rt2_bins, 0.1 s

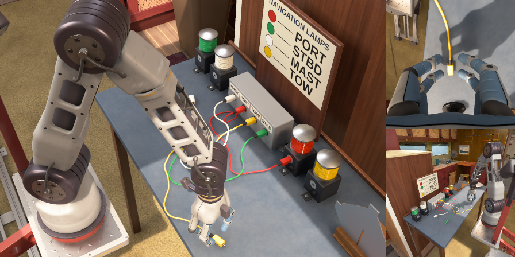R 572 -224 35, 1 -4 -100, 94 33 0, 30, tips 18 -23 146, 18 22 147, -18 23 147, -18 -23 147. Base. Camera 238 -765 1100, 32 60 -74, 87 -48 -2

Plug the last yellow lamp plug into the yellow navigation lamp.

0 128 128 124 128 128 127 211 128 129 128 128 127 128 128 126 128 128 129 128 128 128 128
